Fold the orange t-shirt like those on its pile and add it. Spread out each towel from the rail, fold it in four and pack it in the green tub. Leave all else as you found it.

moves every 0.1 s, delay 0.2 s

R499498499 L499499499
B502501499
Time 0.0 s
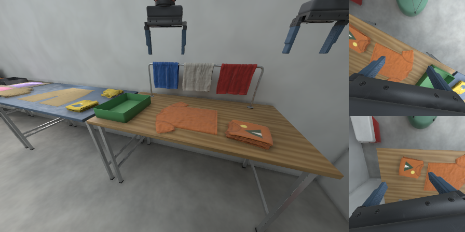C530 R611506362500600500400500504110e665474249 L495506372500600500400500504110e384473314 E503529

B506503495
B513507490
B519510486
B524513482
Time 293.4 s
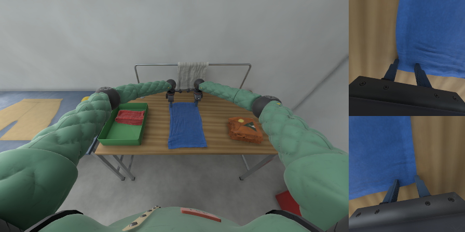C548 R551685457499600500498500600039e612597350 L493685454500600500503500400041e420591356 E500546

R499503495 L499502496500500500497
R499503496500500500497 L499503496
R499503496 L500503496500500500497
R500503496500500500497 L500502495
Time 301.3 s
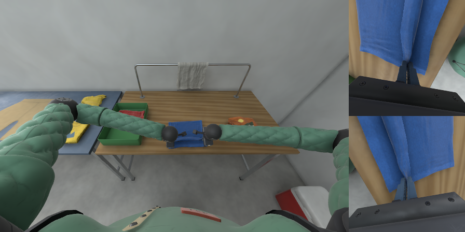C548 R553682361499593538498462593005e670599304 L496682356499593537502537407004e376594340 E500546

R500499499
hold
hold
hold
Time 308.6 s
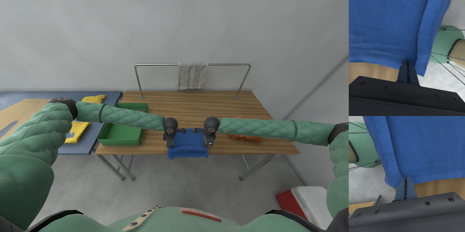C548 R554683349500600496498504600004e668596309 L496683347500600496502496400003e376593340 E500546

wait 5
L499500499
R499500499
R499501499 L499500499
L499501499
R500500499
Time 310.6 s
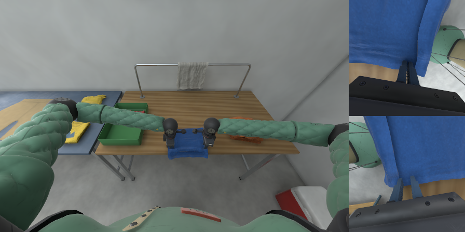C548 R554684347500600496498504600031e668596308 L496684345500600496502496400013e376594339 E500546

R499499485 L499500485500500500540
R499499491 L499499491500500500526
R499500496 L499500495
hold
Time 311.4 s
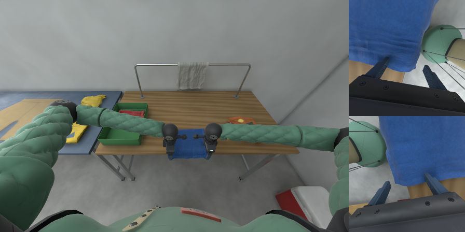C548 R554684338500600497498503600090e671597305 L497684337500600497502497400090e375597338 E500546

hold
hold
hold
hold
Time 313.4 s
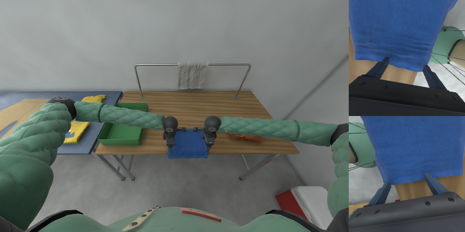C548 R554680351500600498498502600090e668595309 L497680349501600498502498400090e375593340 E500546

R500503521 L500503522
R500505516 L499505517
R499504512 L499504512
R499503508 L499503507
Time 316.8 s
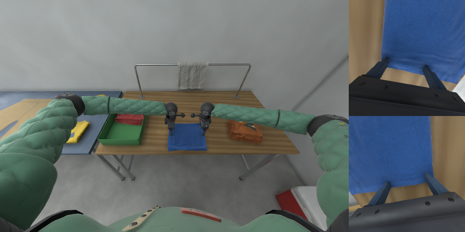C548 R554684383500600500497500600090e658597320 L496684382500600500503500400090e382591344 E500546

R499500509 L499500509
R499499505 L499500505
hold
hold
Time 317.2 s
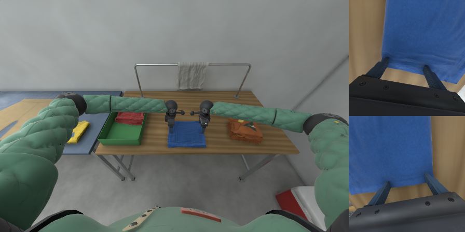C548 R553684388500600500497500600090e656597322 L496684388500600500503500400090e383590344 E500546

hold
R499495499500499500500 L499495499500502500500
R499490498500497500500 L499490499500504500500
R499486498500495500500 L499487500500505500500
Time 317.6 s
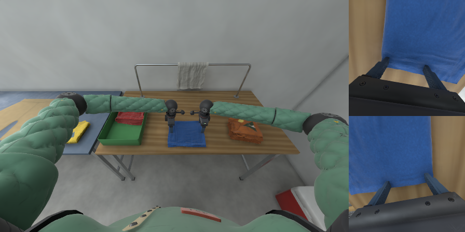C548 R553684389500600500497500600090e656597322 L496683388500600500503500400090e383590344 E500546

R499484496500492500500 L500485500500508500500
R496484492500488500500 L500486501500512500500
R493487487500484500500 L499489502500516500500
R489489482500482500500 L499491504500517500500
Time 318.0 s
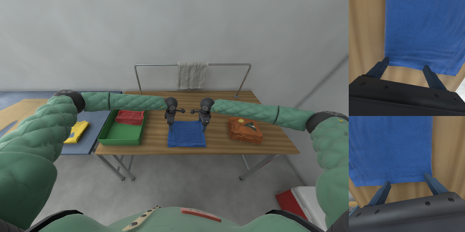C548 R553678387500600500486500599090e657594321 L496678389500600500492500400090e383587345 E500546

R485489478500482500500 L499492505500518500500
R482490475500482499500 L499493506500518500500
R481492475500482499500 L499494506500518500500
R481495477500482500500 L499495505500518500500
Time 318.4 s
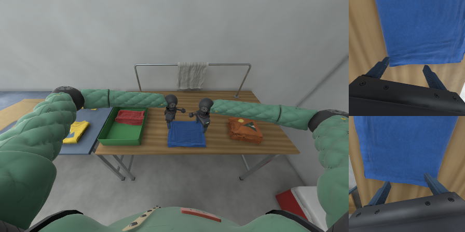C548 R548674380500600500461500592090e658592322 L496675391500600500466500406090e383584346 E500546

R482497479500483500500 L499497504500517500500
R481498481500483500500e489500511 L500497504500517499500
R480498483499482500500 L500497505500518499500
R479498484499482500500 L499498505501518500500e509496505
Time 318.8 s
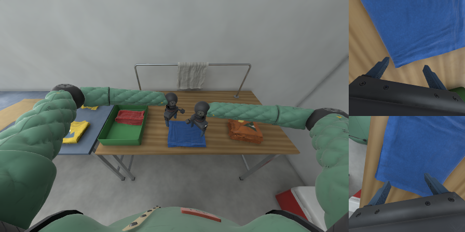C548 R541672370501600500437500578090e656592324 L496674394500600499442499419090e384582347 E500546

R479498484500483500500 L499498504501518500500
R477498484500482500500 L500498504500518500500
R477498485500482500500 L500498503500517500500
R477499487500483500500 L499498503500517500500
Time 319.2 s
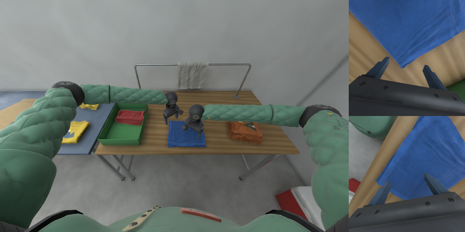C548 R532672363500600500419500558090e651591328 L496673396500600500422500438090e385579348 E500546

R475499488500483500500 L499498504500518500500
R474499490500482500500 L500499504500518500500
R474499492500483500500 L500499502500516500500
R473500494500486499500 L500500501500514499500
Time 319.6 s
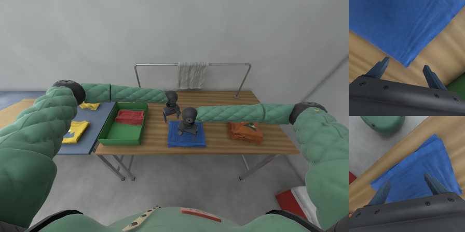C548 R522672358501600500406500534090e644592334 L496673398500600500408500461090e386578349 E500546

R471501495500488498500 L500501502501512498500
R470503495499489498500 L499502501501510498500
R470505495499490499500 L499503501500510498500
R471506496500491499500 L500504501500510498500
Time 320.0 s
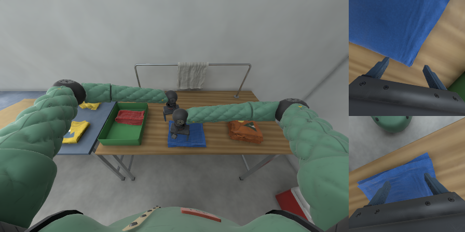C548 R510673355502600500401502513090e633593341 L497674399502600500402502481090e387578349 E500546

R476506497500492499500 L500504500500508499500
R481504498500494499500 L500503499500506499500
R487502499500496499500 L501501499501504499500
R493500499
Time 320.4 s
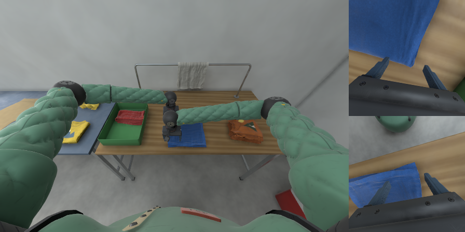C548 R499676354504600499400504500090e620596347 L497676400504600499400504494090e387579348 E500546

L500499499500501500500
hold
hold
hold
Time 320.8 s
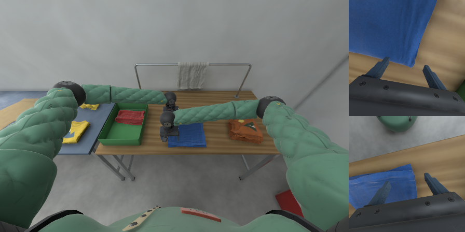C548 R496677354505600500400505497090e616596349 L497677400505600500400505498090e387579348 E500546

hold
R501499499 L501498499
L502498499
R501499498
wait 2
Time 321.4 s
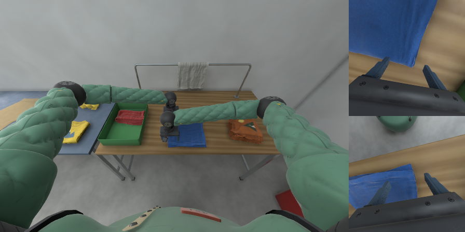C548 R496677354505600500400505498090e617596349 L497677400505600500400505498090e387579348 E500546

hold
R500500500501500500493 L500500499500500500493
R499502500 L499502498
R499504499 L499504498500500500493
R499505499500500500493 L499506499
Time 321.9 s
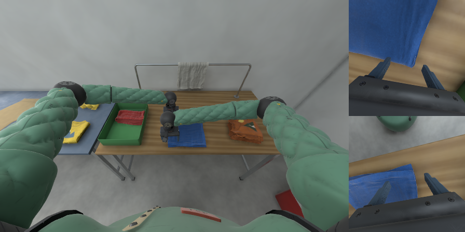C548 R496677354505600500400505498089e617596349 L497677400505600500400505497083e387579348 E500546

R499506500 L499506499501500500493
R499505500500499501493 L499505499
R500505500 L499505499500500501493
R500504500500500500493 L500504498
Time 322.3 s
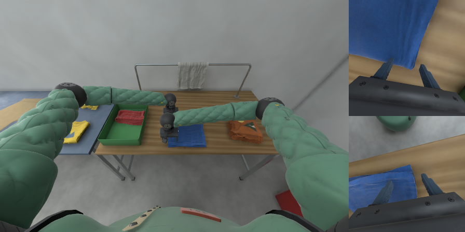C548 R496680354505600500400505497069e616598348 L497680400505600500400505498069e387581348 E500546

R500503499 L500502499500500500493
R500501499501500500493 L500501499
R500500499 L500500499500500500493
R500499498500500500493
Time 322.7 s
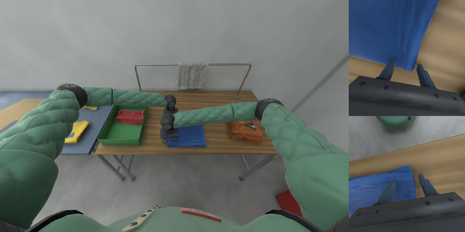C548 R495682354504600500400504497055e615599348 L496682400504600500400504497055e387582348 E500546

L500498499501500500494
R500499499500500500497
hold
hold
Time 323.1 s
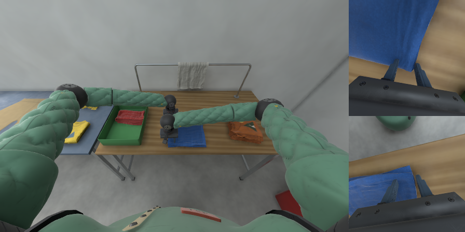C548 R495682354504600501400504497045e616599348 L496682400504600501400504498042e387582348 E500546

R500500499 L500500499
R501502499 L501502499
R501503499 L501503499
R500503499 L500503499
R500503499 L500503499
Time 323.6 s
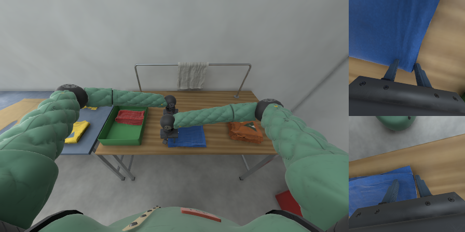C548 R496683354504600501400504497045e616599348 L496683400504600501400504498042e387583348 E500546

R500503499 L500503499
R500503499 L501503499
R500503499 L501503499
hold
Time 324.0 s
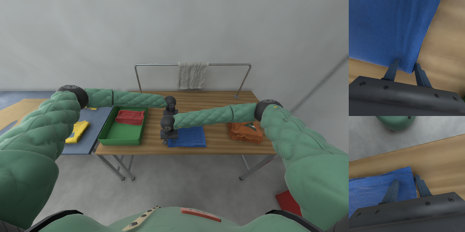C548 R496685354504600501400504497045e615600348 L496685400504600501400505498042e388583348 E500546

R500502499500500500497
R500502499500500501509
hold
hold
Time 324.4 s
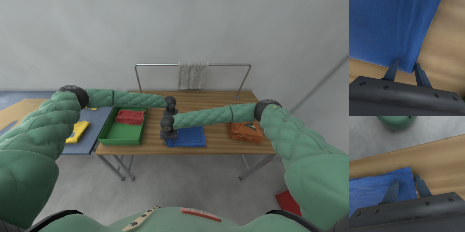C548 R495685355505600501400505497043e615600349 L496685400505600501400505498042e388584348 E500546

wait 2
R501502500500500500497 L500503499500499501497
R502502500500500500508 L501503499
R503502499 L502502499500500500500
R503503499500501501497 L502503499500500500497
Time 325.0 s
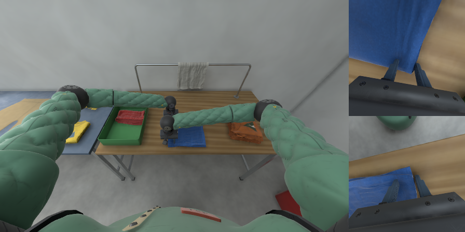C548 R495685355505600501400505497044e615600349 L496685400504600500400504497042e388584348 E500546

L502503499
R503502499500500501497 L503502498500500501497
L503503498
R503502499500500501497 L503503498500500501497
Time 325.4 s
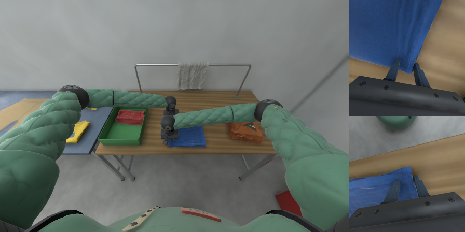C548 R496685355505600501400505497036e615600348 L497685401505600500400505497034e388584349 E500546

R503502499
R502503499500500501497 L502503499500500500497
R503503499 L502503499
R503502499500500500497 L502503498500500500497
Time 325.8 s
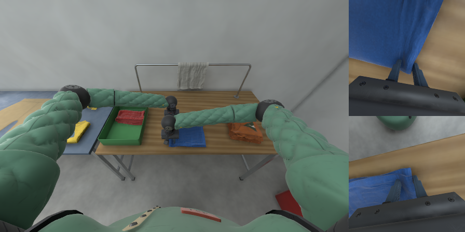C548 R497685355505600501400505497030e617600348 L498685400504600500400504497028e389584349 E500546

L502503498
R502503499500500501497 L502503498500500501497
hold
R501503499500500500497 L501503498500500500497
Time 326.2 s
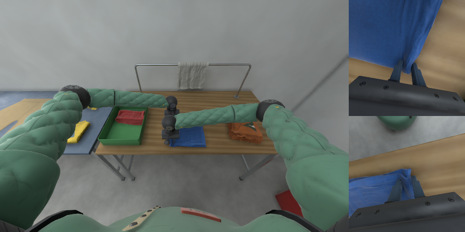C548 R498685355505600501400505497024e617600348 L499684401505600500400505497022e390584349 E500546

hold
R501503499500500500497 L500503498500500500497
hold
R500503499500500501497 L499503498499500501497
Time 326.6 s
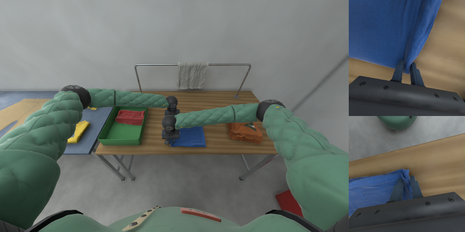C548 R498685355505600501400505497021e617600348 L499685401505600501400505497019e390584349 E500546

hold
R500503499500500501494 L499503499500500501494
R500502499 L500503499
R501502499500500500496 L501503499500500500497
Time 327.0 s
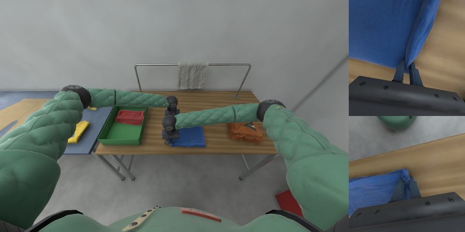C548 R498685355505600501400505497012e617600348 L499684400504600500400504497010e390584349 E500546

R502502499
R502502499500500501497 L501503498
L501502498
R502502499500500500497 L501502499500500501497
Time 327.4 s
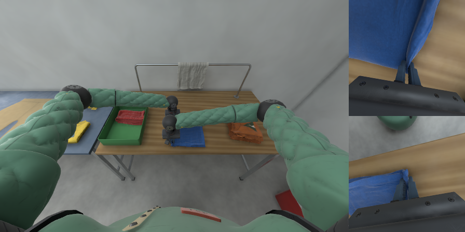C548 R499685355505600500400505497009e618600347 L500684401505600500400505497009e391584349 E500546

R502502499500500500504
R501502499
hold
hold
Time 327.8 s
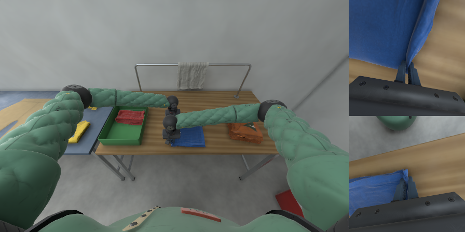C548 R499685355504600500400504498008e619600347 L500684400504600500400504497008e391584350 E500546

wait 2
R502500499 L501500498
R503497499500499501500 L502498498500500501500
R505493499500499502500 L504494499500500502497
R506489498500500502500 L506489499500500503500
R507486498500500502500 L507486498
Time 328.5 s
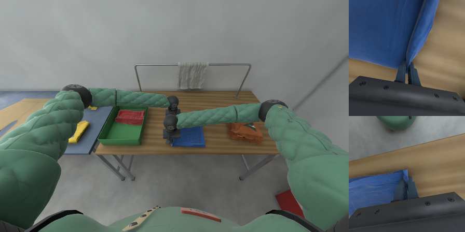C548 R500684355503600500400503497008e620599346 L500684400503600500400503497008e391584349 E500546

R508484498500500502500 L508484498500500502500
R510482499 L509482499
R511481499 L511481499
R512481499 L512482499
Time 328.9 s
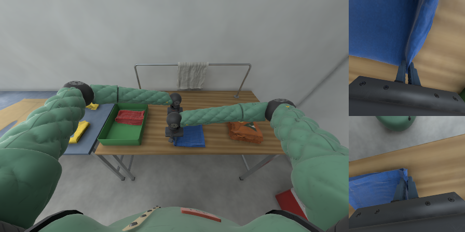C548 R503678354500600500400500497008e624597345 L503678400500600500400500497008e394581351 E500546

R513481499 L514481499
R515481498500500501500 L515481499500500501500
R516482499 L515481499500500502500
R517483499500500502500 L517482499501500502500
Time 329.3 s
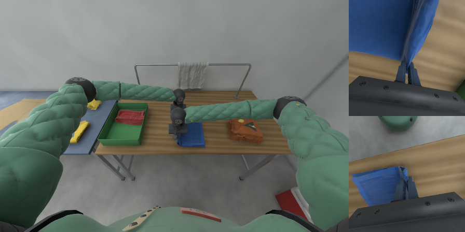C548 R508670354500600500400500497008e630592343 L509670400500600500400500497008e397577353 E500546

R517484499 L518484500501500502500
R519487499500500502500 L519487500500500503500
R520489499500500503500 L520489499500500504500
R521493499500500504500 L520493499500500504500
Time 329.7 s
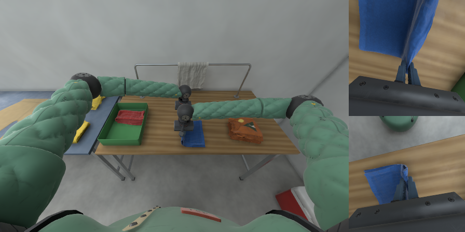C548 R516663355497600500400497497008e639587339 L517663400497600500400497497008e403573356 E500546

R522497499500500504500 L522496499500500504500
R522502499500500504500 L521501499500500504500
R521506499500500505500 L521505499500500505500
R520509499500500505500 L520509500501500505500
